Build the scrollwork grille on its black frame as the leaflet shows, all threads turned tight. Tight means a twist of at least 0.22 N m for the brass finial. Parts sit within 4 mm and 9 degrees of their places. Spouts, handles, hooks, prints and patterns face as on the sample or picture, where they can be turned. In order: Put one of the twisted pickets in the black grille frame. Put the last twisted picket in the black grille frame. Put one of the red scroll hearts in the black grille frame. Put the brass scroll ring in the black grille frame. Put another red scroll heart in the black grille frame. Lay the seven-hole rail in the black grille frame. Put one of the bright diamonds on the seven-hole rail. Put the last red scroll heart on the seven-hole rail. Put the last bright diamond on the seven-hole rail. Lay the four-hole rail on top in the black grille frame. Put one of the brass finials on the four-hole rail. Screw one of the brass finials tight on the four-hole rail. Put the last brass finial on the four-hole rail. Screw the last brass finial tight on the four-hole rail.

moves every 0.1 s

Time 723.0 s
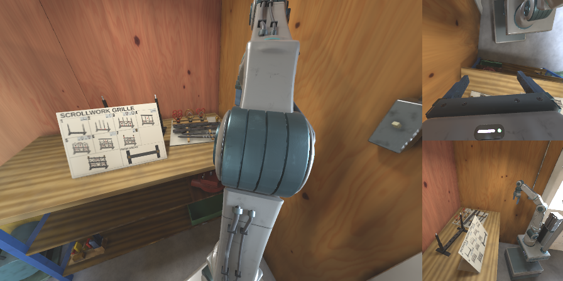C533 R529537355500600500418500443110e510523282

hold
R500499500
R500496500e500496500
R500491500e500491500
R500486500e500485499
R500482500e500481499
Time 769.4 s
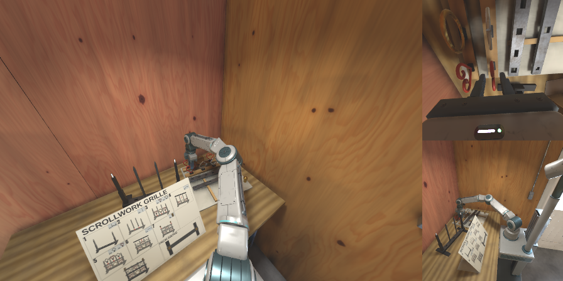C533 R461671434493600497544500410032e516597366

R500500500500500500468
hold
hold
hold
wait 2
R500493500
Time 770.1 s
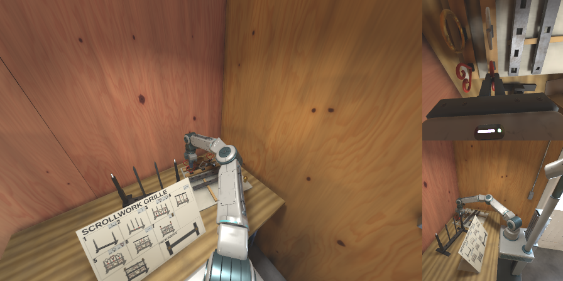C533 R461671434493600497544500410007e516597366

R500484500
R496469497
R490458493e498479494
R483450488501501500500e496474493
R478448484e494473491
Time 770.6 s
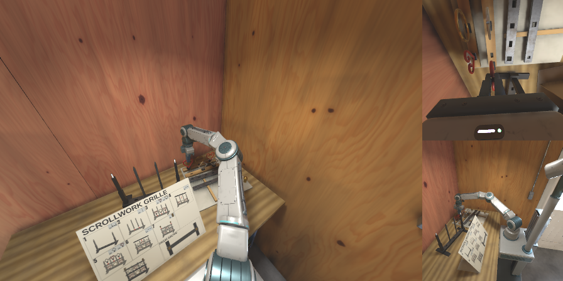C533 R456653431493600498544501410007e515589364

R477447481501501500500
R476446479501500501500
R477447478501501501500
R477447477501501501500
R478449476e491474486
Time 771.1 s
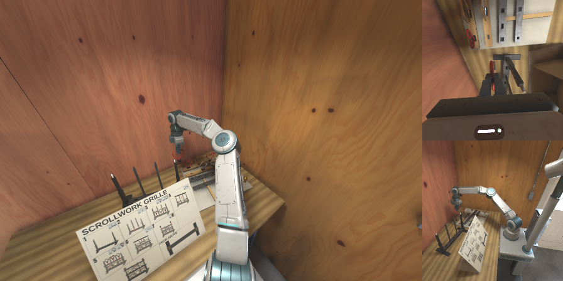C533 R444627420492600500542504409007e511574358

R478449474501501500500e491475485
R478451471501501501500e493475484
R478452468502501501500e493474483
R478455465502501501500
R477460461502501501500
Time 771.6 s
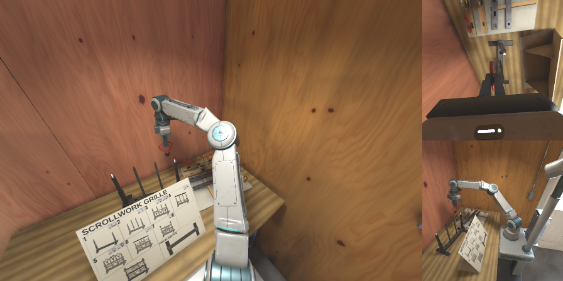C533 R434605406491600503541506409007e507561350

R475469456502501501500
R473479451502501501500
R472494450502502501500e498482483
R471509451
R471524455501501501500
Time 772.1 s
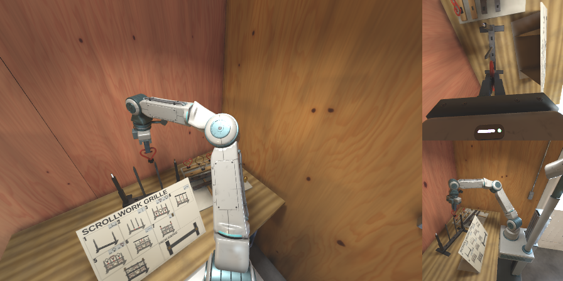C533 R419599381489599507538511408007e505550340

R471533460501501501500
R472540466501501501500
R472544471501501501500e484506505
R473548475501501501500e481510509
R473550479501501501500e477513510
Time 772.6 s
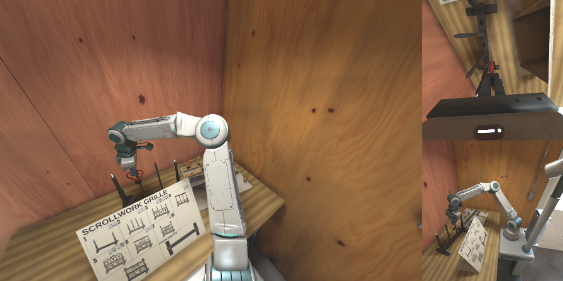C533 R405621365488599510536513408007e498551340

R474551484501501501500e474516510
R474553489e471520512
R475554494501501500500e470524513
R476554499e470527514
R479552506501500501500e473529514
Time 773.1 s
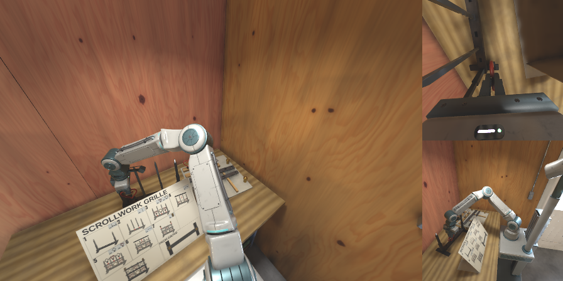C533 R392648362488599511535515408007e484562347

R482547512501500501500e477529513
R488535513
R493522510
R498509505
hold
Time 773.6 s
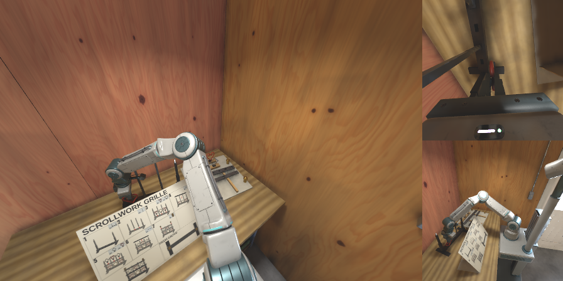C533 R387662366487598512535516408007e476572351

hold
hold
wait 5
R499500505
R497502511
R495504517501500500500
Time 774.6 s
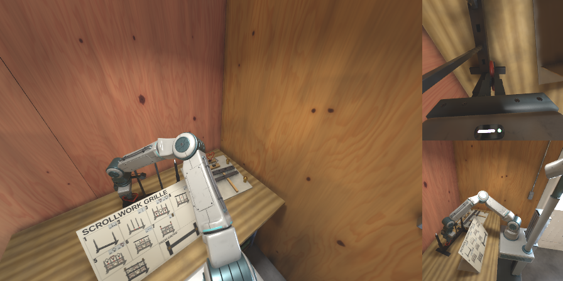C533 R387662369487598512535516408007e476573351

R494505518
R495504517
R496503514501500501500
R498503508
R499503503
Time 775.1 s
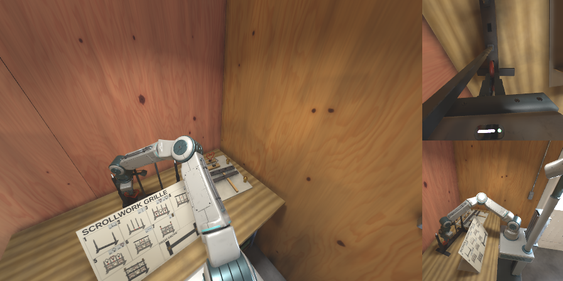C533 R385664376487598513535517408007e474577353

R500504500
R500505501
R500506500
R500506500
R500506500
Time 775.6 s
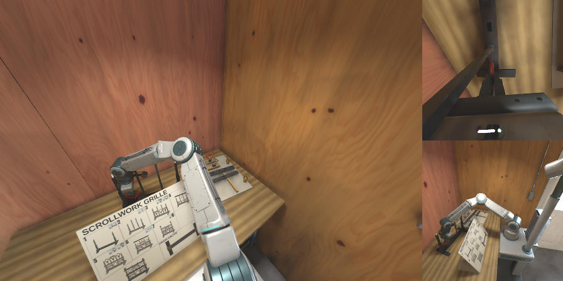C533 R384667376487598513535517408007e473578353

R500506501
hold
R500501500
hold
hold
R500500500500500500527
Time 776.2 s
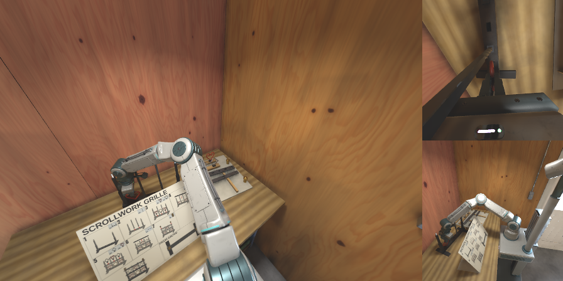C533 R384669376487598513535517408007e473579353

hold
hold
hold
R501496499e502501501
R502490499
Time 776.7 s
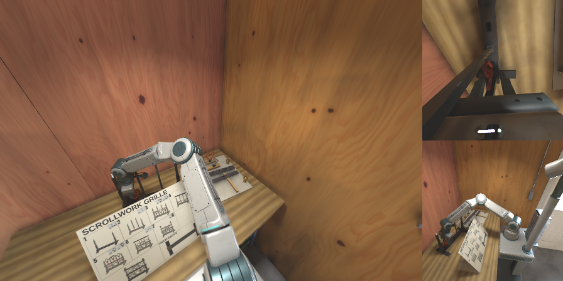C533 R384668376487598513535517408034e473579353

R505482493
R509476483
R517472473
R526468469
R535463475e534463487
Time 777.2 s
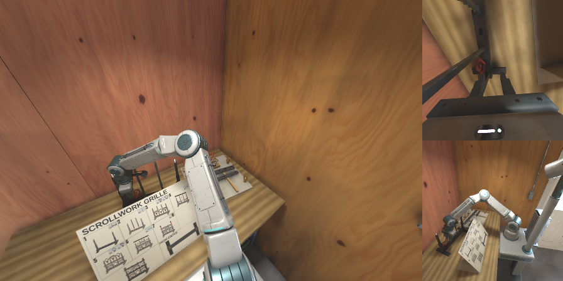C533 R389658369487598514535517408034e480567349

R540460485e541466487
R543459498499499499500e544471488
R543460509e544476487
R542461517e543481489
R542464523499499500500e542487490
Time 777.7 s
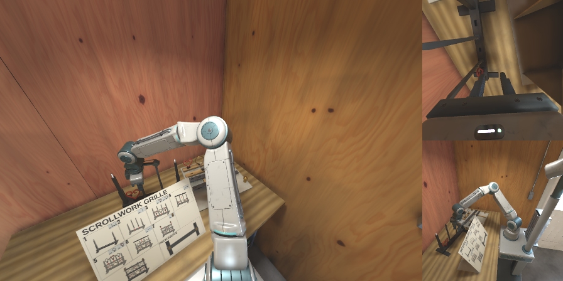C533 R411637366487598513536517408034e501553343

R542467529
R541471533499499500500
R539474536
R538478539499499499500e527504501
R538483543e523509505
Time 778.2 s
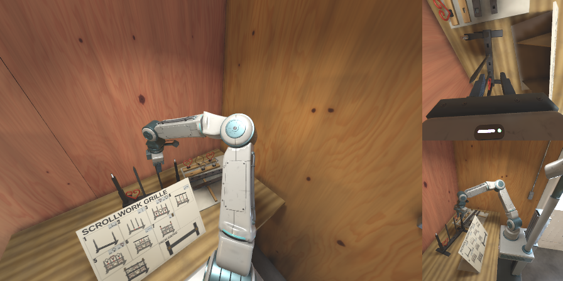C533 R431622382487598511537516409034e518550340

R537488546500499499500e520512508
R536494548500499500500
R534499549500499500500
R532507550
R530512550500499499500
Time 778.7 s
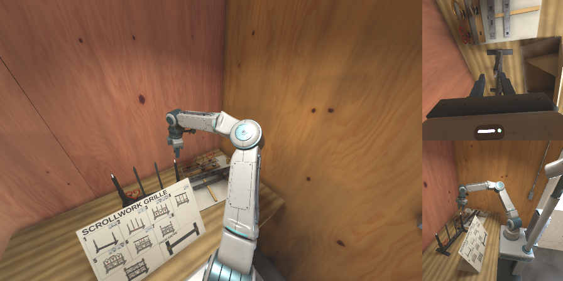C533 R449620406487599510539515409034e526558345

R529518549e502528521
R527522548500499500500
R525527548500499500497
R523530547500499500500
R521533544
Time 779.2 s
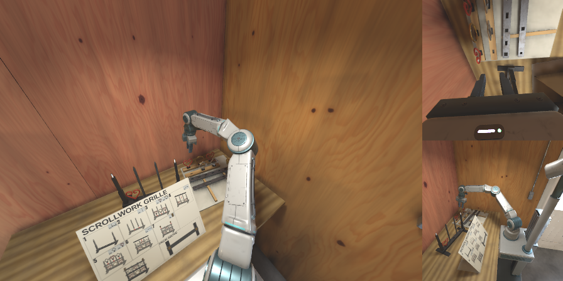C533 R463631430487599509541513410031e525573356

R520536543500499499500
R519539541
R517542540
R516542537
R514542533501499500500
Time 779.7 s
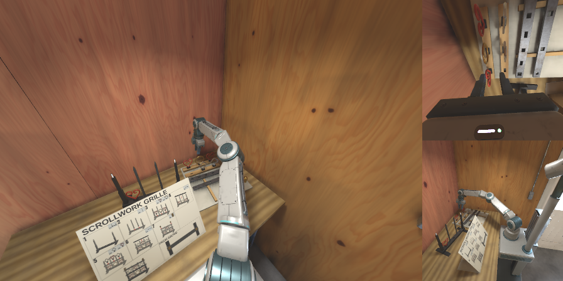C533 R473651450488599508542512410031e515593365

R510536525
R506527517
R502514509
hold
hold
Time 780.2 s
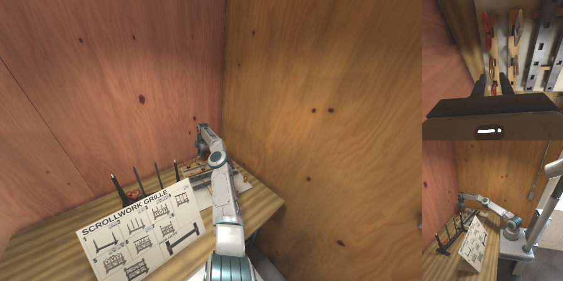C533 R476663457488599508543512410031e506605368

R500499500
hold
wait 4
R499504500
R499509500
R499516499
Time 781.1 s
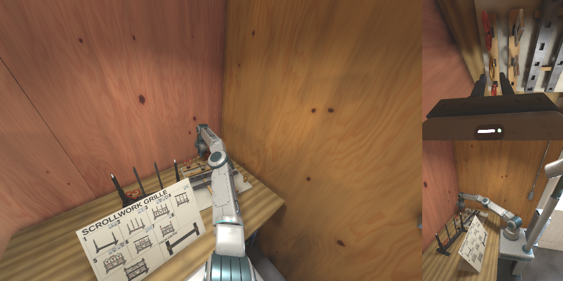C533 R476664458488599508543513410031e507605368

R499518499
R499517499
R499513499
hold
hold
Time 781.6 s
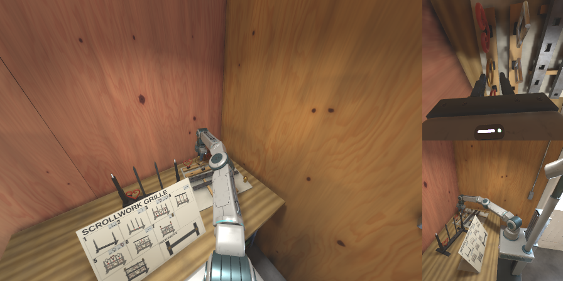C533 R475671457488599508543513410031e508608368

hold
R500500500500500500469
hold
hold
hold
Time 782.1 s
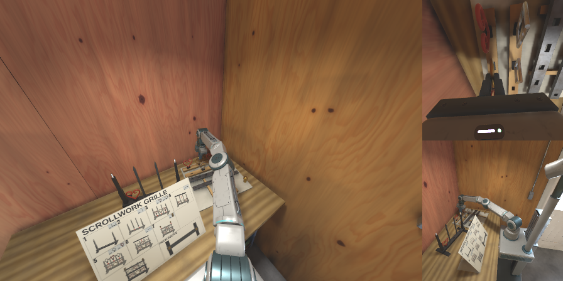C533 R475671457488599508543513410006e508608368

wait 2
R500493500e500501501
R501485498
R503471495
R505460492
R504450488
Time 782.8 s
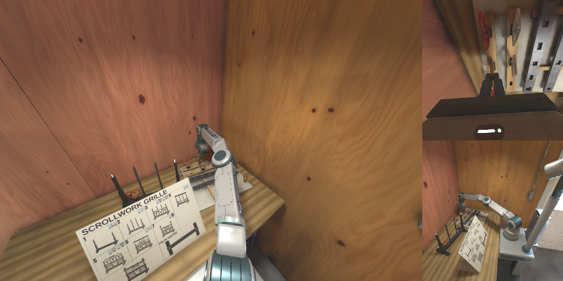C533 R476661456488599508543513410006e512602367

R503446482499501500500
R500447473e528460485
R499454464e534457481
R496465455500501500500e539457476
R493474448
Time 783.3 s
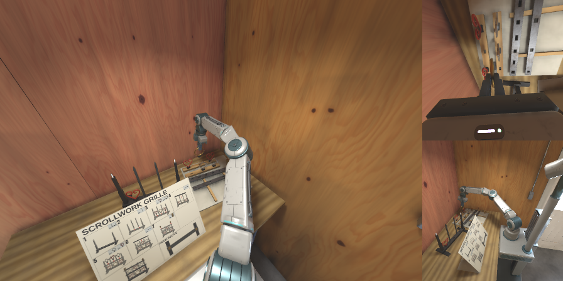C533 R476638441488599509541513410006e526581359

R490484443500501501500
R488490441500501501500
R486495441
R483497442500501500500e514473475
R479499444
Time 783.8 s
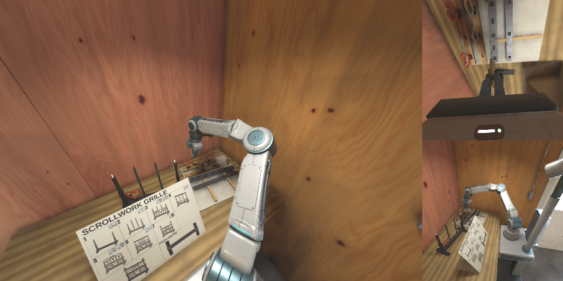C533 R470633413488599510540514409006e538564345

R474499446500502501500
R469499449
R464501452e487483490
R460504456499501500500e481487496
R457506460e475490500
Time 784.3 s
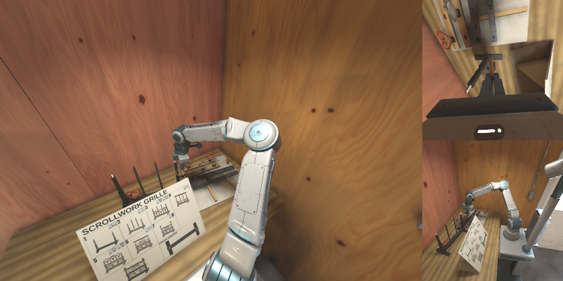C533 R454634388488599511538515408006e534554338

R454510465500501500500e469492503
R453513468501501500500e465496507
R451518473
R451523478500501501500
R452530485
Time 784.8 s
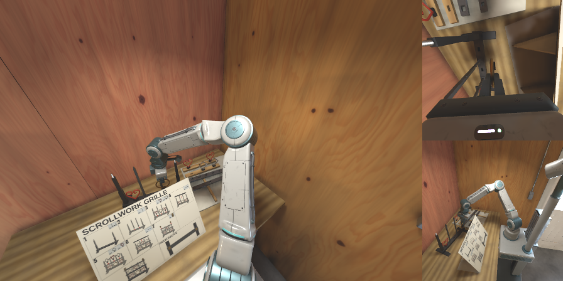C533 R430642373488599512536515408006e515553342

R456534492
R464538501500501500500e462526521
R472539508e470528520
R483531511e480523515
R491519509e489514509
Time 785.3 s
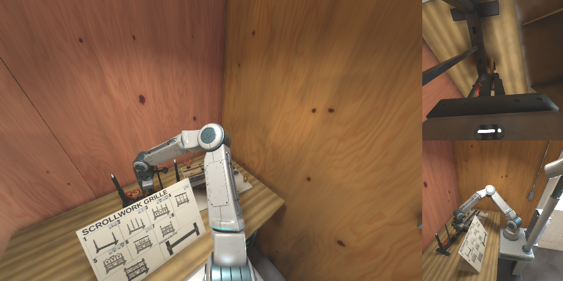C533 R413660374488599511535515407006e498564351

R497508505e497507504
hold
hold
hold
hold
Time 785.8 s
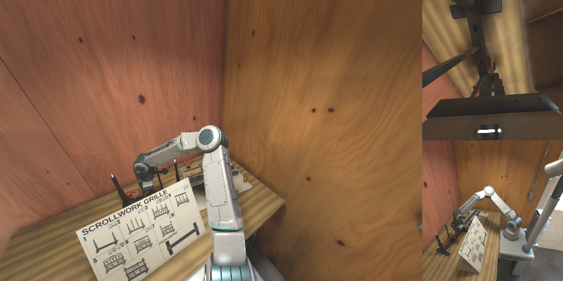C533 R412662375488599512535515407006e497566352

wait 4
R499501506501500500500
R497502511
R494503517502500501500
R493504519
R494504518502499500500
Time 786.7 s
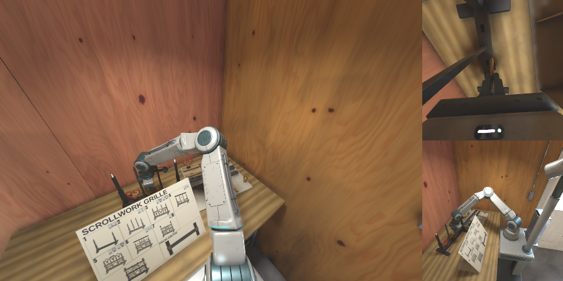C533 R410663381487598514535517408006e496568354

R496504515
R497503508501500500500
R499503503
R500504500
R500505500
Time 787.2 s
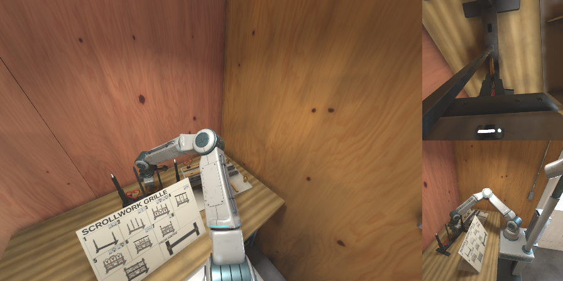C533 R409665385487598515535518408006e494571355

R500506500
R500506500
R500506500
R500506500
hold
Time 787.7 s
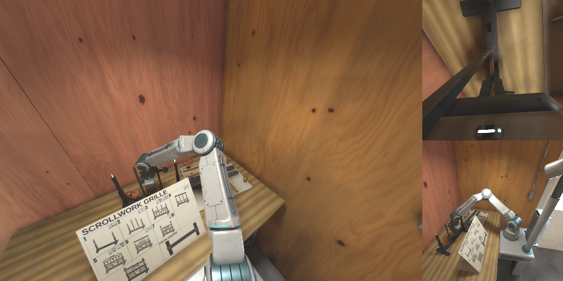C533 R409668385487598515535518408006e493572356

R500501500
hold
hold
R500501500500500500528
hold
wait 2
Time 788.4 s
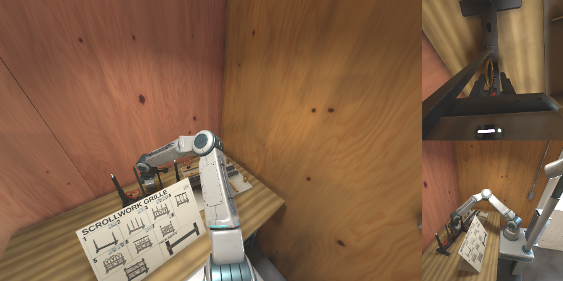C533 R409668385487598515535518408034e493572356

R501496499
R502489498e506496499
R505482492
R510476482
R516470473
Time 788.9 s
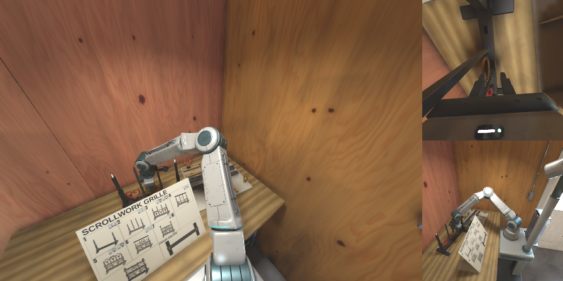C533 R412661380487598515535519408034e496568354

R523464469500499500500
R529458477499499500500e533468477
R532453490e537473479
R533451504498498499500
R533452515
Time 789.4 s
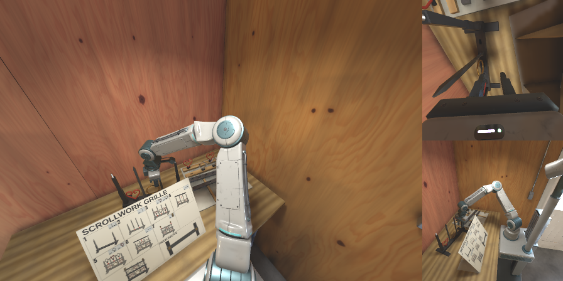C533 R426639374487598513537517409034e511553343

R532455524498498499500
R531458531498498500500
R531464537498497500500e522506501
R531471542498497499500e517511506
R529481547498497499500e510516512
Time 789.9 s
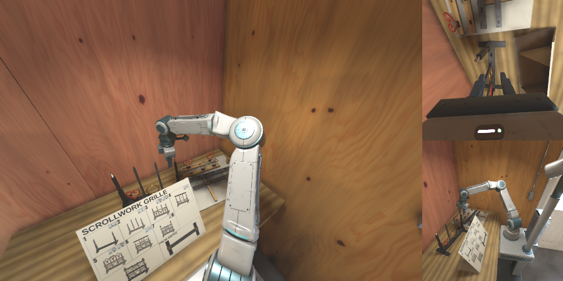C533 R442620391487599509541514410034e524552340

R527492552498498499500e504520517
R523505554499498499500e499525523
R520517554499497499500e494530526
R515526551499497499497e490533527
R511533549499498499500
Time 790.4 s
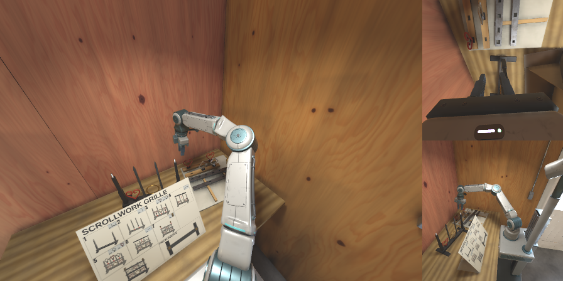C533 R452625415488599506545510411032e523566351

R508538546499498499500
R505542544
R503545542500498499500
R501546541
R500546538500498499500
